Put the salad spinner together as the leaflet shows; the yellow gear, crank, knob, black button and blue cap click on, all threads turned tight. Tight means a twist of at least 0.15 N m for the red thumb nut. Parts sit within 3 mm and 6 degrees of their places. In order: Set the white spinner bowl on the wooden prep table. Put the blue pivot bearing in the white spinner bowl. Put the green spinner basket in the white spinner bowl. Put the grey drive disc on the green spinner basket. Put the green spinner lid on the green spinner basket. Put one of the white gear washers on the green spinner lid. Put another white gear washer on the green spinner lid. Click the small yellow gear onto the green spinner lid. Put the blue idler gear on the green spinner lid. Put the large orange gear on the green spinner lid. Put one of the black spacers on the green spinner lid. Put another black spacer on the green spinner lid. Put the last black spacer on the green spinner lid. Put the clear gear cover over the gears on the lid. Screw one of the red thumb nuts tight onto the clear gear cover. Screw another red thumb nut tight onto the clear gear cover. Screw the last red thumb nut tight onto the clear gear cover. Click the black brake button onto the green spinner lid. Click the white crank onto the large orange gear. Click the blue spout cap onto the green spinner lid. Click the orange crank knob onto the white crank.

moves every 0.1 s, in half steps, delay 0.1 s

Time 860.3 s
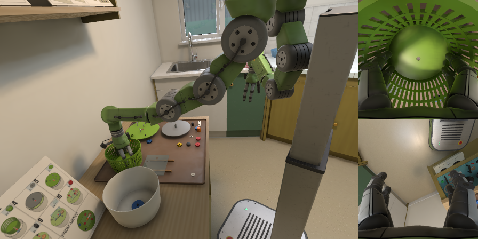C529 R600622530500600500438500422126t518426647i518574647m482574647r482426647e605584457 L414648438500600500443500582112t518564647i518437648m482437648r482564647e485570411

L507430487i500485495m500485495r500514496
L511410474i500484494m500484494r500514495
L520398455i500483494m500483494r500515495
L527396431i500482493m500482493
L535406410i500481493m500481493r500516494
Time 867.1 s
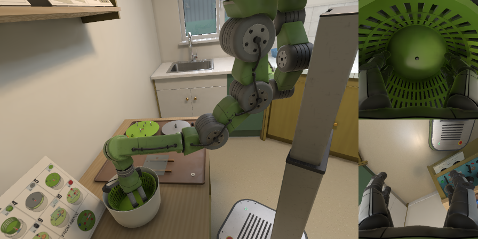C529 R600622530500600500438500422126t518426647i518574647m482574647r482426647e605584458 L440647373500600500442500582112t518562647i518433646m482434646r482561648e517584385

Lt500497500i500506500m500507500r500498499
Lt500495501i500511502m500512502r500492501
Lt500482502i500530502m500530502r500472501
Lt500470499i500545497m500545497r500456496
Lt500505499i500494499m500493499r500507499
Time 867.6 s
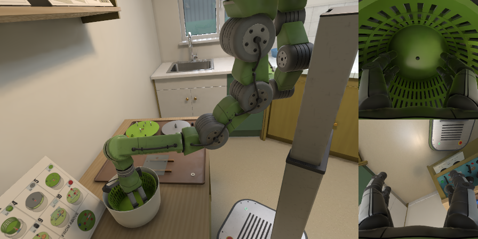C529 R600622530500600500438500422126t518426647i518574647m482574647r482426647e605584458 L440646373500600500442500582078t518549648i518455648m482455648r482544648e516584385

Lr500523499
hold
hold
Li500496499
hold
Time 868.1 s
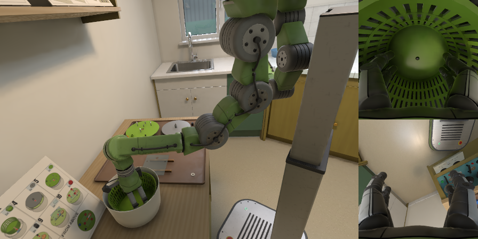C529 R600622530500600500438500422126t518426647i518574647m482574647r482426647e605584458 L440646373500600500442500582101t518559647i518442647m482442647r482558647e516584385

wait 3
L501496498
L501486498
L503470500
L502448501
L503428500
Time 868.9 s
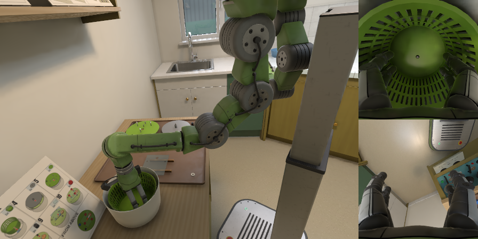C529 R600622530500600500438500422126t518426647i518574647m482574647r482426647e605584458 L440642373500600500442500582102t518559647i518441647m482442647r482559647e516584385

L503402500
L500390507t500495500i500503500m500503500r500498500
L488408543t500489500i500508500m500508500r500492500
L478440582t500487500i500512500m500512500r500488500
L474468612500498497500t500492500i500512500m500512500r500488500
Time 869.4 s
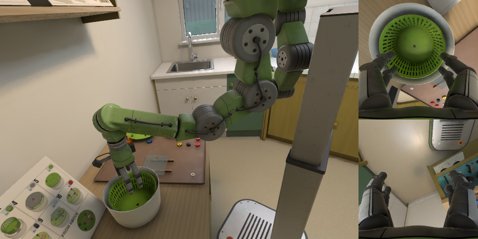C529 R600622530500600500438500422126t518426647i518574647m482574647r482426647e605584458 L439620378499600500442500582089t518551647i518446647m482447647r482554647e514576386

L476486623500496497500t500496500i500512500m500512500r500488500
L484498629501496498500t500498500i500512500m500512500r500488500
L491502629502496501500t500496500i500512500m500512500r500488500
L501504629t500493500i500512500m500512500r500488500
L511506629502496501500t500491500i500512500m500512500r500488500
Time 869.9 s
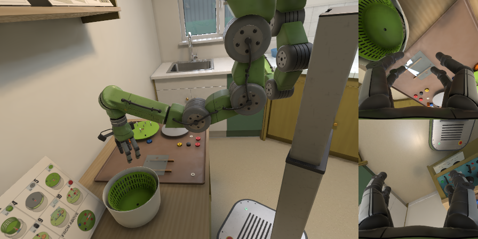C529 R600622530500600500438500422126t518426647i518574647m482574647r482426647e605584458 L433618411501600499440501580062t518543647i518464647m482465647r482536647e507573396

L519508627t500488500i500512500m500512500r500488500
L525510626502496501500t500488500i500505500m500505500r500495500
L532512624t500488500i500505500m500505500r500495500
L537514623503496500500t500497499i500505499m500506499r500494499
L545514619t500489496i500521493m500521493r500478493
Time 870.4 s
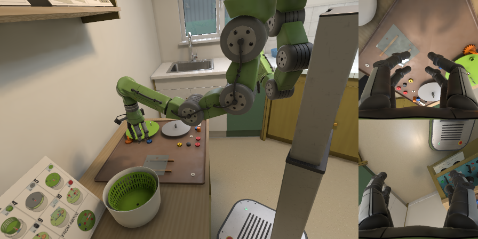C529 R600622530500600500438500422126t518426647i518574647m482574647r482426647e605584458 L439620444500600499438501578033t518525647i518477647m482477647r482523647e505575408

L552514616502496501500t500496500i500502500m500501500r500499500
L559516614502496501500t500492499i500508498m500508498r500492498
L565516611t500501502i500491503m500490503r500510503
L572518606503496500500m500493502
L575520601r500507502
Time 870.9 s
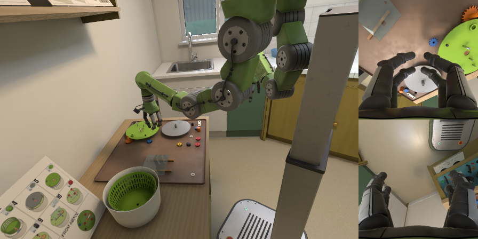C529 R600622530500600500438500422126t518426647i518574647m482574647r482426647e605584457 L453625474500600499435501576019t518519646i518484645m482484645r482516645e507575421

L581524596503496500500
L583526590
L580526577502498501500
L574526565503498500500
L559528548503498500500
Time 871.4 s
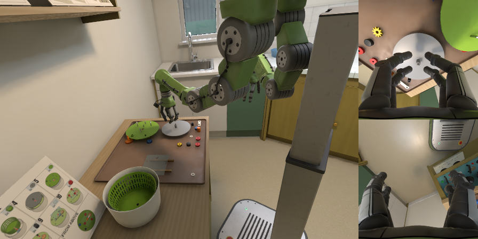C529 R600622530500600500438500422126t518426647i518574647m482574647r482426647e605584457 L473631498500600499433501574025t518520646i518479646m482479647r482521647e514576433

L544526534
L526522519
L513516507
hold
hold
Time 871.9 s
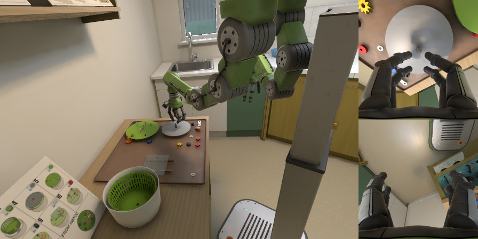C529 R600622530500600500438500422126t518426647i518574647m482574647r482426647e605584457 L481637505501600499433501574025t518520646i518479646m482479647r482521647e517576437

L500498497
hold
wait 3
L498500496
hold
hold
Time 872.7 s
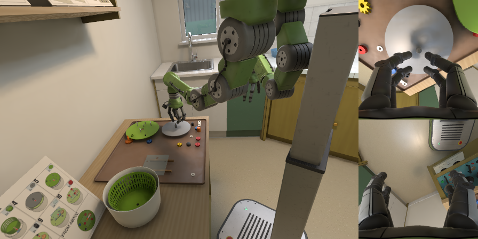C529 R600622530500600500438500422126t518426647i518574647m482574647r482426647e605584458 L481638505501600500433501574025t518520646i518479646m482479647r482521647e517576437

hold
L500508497
L498518496
L498528496
L498530496500500503500
L501526496
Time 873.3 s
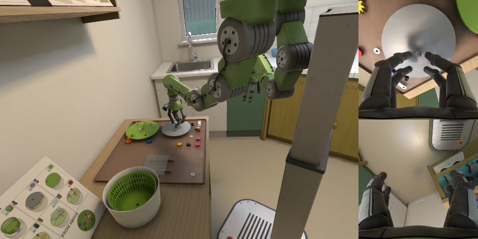C529 R600622530500600500438500422126t518426647i518574647m482574647r482426647e605584458 L480642504500600500433501574025t518520646i518479646m482479647r482521647e517577437

L502514497
L501506498
hold
hold
Lt500497500i500502500m500503500r500497500
Lt500495500i500504500m500505500r500495500
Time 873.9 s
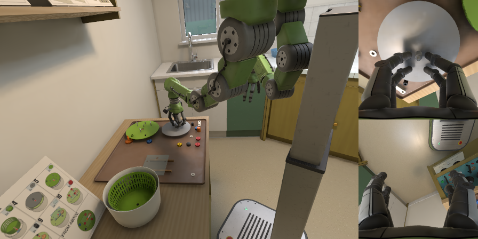C529 R600622530500600500438500422126t518426647i518574647m482574647r482426647e605584458 L480645504499600500433500574025t518520646i518479646m482479647r482520647e517578437

Lm500505500r500495500
Lt500495500i500504500m500505500r500495500
Lt500495500i500504500m500505500r500495500
Lt500495500i500504500m500505500r500495500
Lt501500500i500504500m500505500r500495500
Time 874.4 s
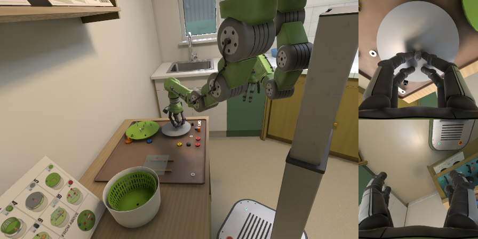C529 R600622530500600500438500422126t518426647i518574647m482574647r482426647e605584458 L480645504499600500433500574013t518513647i518484646m482486647r482513647e517578437

Lt500501500i500499500m500505500r500495500
Li500499500m500505500r500495500
Lm500505500r500494500
Lt500496499i500505499m500503499r500496499
Lt500491497i500513496m500510495r500490495
Lt500486494i500520492m500517490r500483490
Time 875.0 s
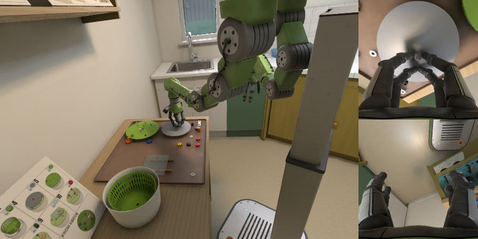C529 R600622530500600500438500422126t518426647i518574647m482574647r482426647e605584458 L480645504499600500433500574011t518513647i518485647m482493647r482506647e517578437

Lt500485494i500521491m500519490r500482490
Lr500482490
hold
hold
L500486497
L499474494
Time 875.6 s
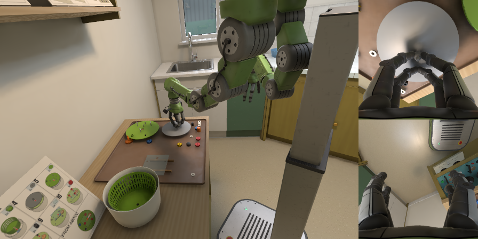C529 R600622530500600500438500422126t518426647i518574647m482574647r482426647e605584458 L480645504500600500433500574009t518511647i518486647m482494646r482505646e517578437

L488458486
L471448472
L446442451
L430448430
L418454412
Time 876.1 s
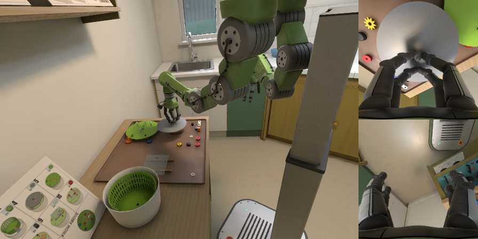C529 R600622531500600500438500422126t518426647i518574647m482574647r482426647e605584458 L473633497499600500433499574009t518511647i518486647m482494646r482505646e516577433

L416458400
L420464393498500499500
L423468388
L428472384
L434472379
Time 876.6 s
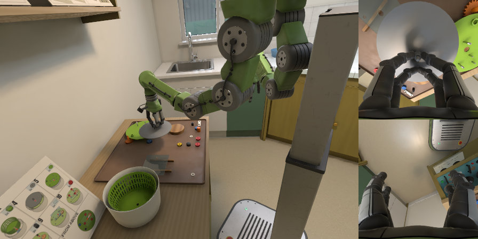C529 R600622530500600500438500422126t518426647i518574647m482574647r482426647e605584458 L452624471500600501433499574009t518511647i518486647m482494646r482505646e509577422

L442476375
L452478372
L459480369
L465480367
L475484364
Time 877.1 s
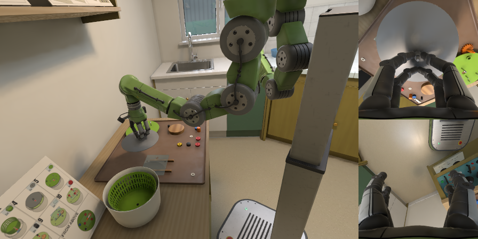C529 R600622530500600500438500422126t518426647i518574647m482574647r482426647e605584458 L439618439500600501433499574009t518511647i518486647m482494646r482505646e507576408

L483486362
L492488361
L501488362
L511492362
L518496365498500499500
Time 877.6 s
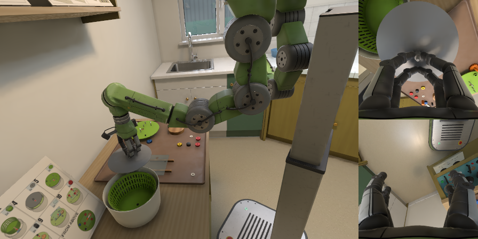C529 R600622530500600500438500422126t518426647i518574647m482574647r482426647e605584458 L437615404500600501433499574009t518511647i518486647m482494646r482505646e510574395

L526502378
L528508397
L524514422
L520516445
L513516468
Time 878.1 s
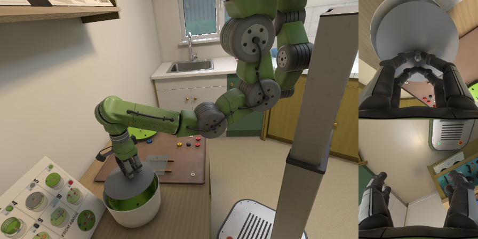C529 R600622530500600500438500422126t518426647i518574647m482574647r482426647e605584458 L442617378500600501433499574009t518511647i518486647m482494646r482505646e516574387

L508514486
L504506495
hold
hold
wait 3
L503498502
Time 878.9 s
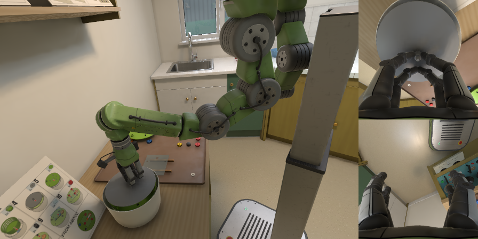C529 R600622530500600500438500422126t518426647i518574647m482574647r482426647e605584458 L444619375500600500433500574009t518511647i518486647m482494646r482505646e517576386

hold
hold
L503498500
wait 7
L500502500
L500504500
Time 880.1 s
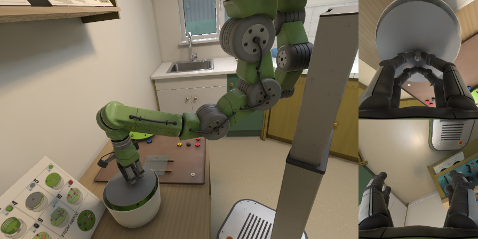C529 R600622530500600500438500422126t518426647i518574647m482574647r482426647e605584458 L444619375500600500433500574009t518511647i518486647m482494646r482505646e518576386

L500506500
L500506500
L500506500
L501506498
L501506498
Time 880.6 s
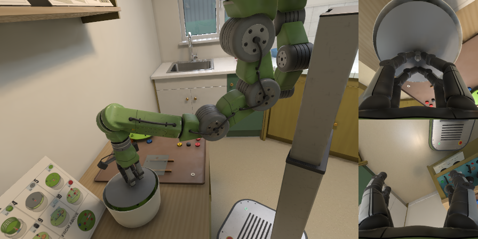C529 R600622530500600500438500422126t518426647i518574647m482574647r482426647e605584458 L443621375500600500433500574009t518511647i518486646m482494646r482505646e517576386

L501508498
L503508500
L503510500
L503510500
L502508501499500502500
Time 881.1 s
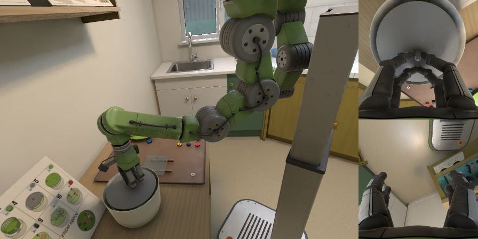C529 R600622530500600500438500422126t518426647i518574647m482574647r482426647e605584458 L443624375500600500433500574009t518511647i518486647m482494646r482505646e517578386

L502508501
L503508500
L501504498
hold
L503500500
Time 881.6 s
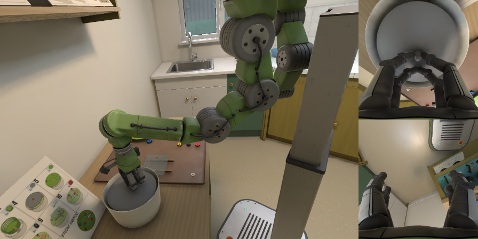C529 R600622530500600500438500422126t518426647i518574647m482574647r482426647e605584458 L443626375500600500433500574009t518511647i518486646m482494646r482505646e518579386

hold
Lt500489495i500516493m500515493r500486493
Lt500496499i500506498m500506498r500494498
Lt500501500i500499500m500499500r500501500
Lt500501500i500499500r500501500
Lt500502500i500499500m500498500r500501500
Lt500502500i500498500r500502500
Lt500505500i500495500m500494500r500506500
Lt500507500i500493500m500489500r500512500
Lt500505499i500495500r500511500
Li500499500
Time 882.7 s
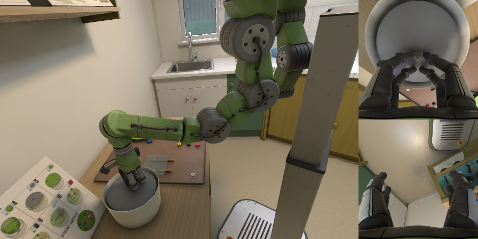C529 R600622530500600500438500422126t518426647i518574647m482574647r482426647e605584458 L443626375500600500433500574022t518518647i518480647m482487646r482512646e518579386

hold
Li500502500
Lm500499500
L503490500
L503476500
L501462498
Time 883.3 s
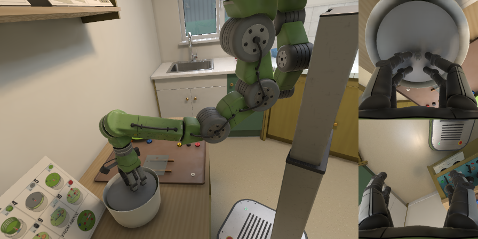C529 R600622530500600500438500422126t518426647i518574647m482574647r482426647e605584458 L443626375500600500433500574024t518520646i518480647m482480646r482520646e518579386

L503458500
L502470501
hold
hold
hold
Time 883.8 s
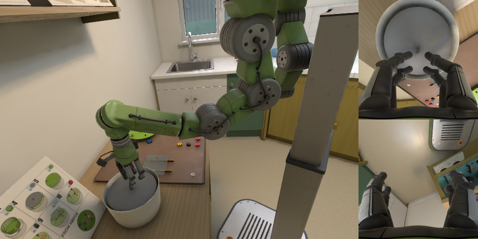C529 R600622530500600500438500422126t518426647i518574647m482574647r482426647e605584458 L443618375500600500433500574024t518520646i518480647m482480646r482520646e517575386

hold
hold
B503492494
L503498500 B509479484
B514466475
B516462472
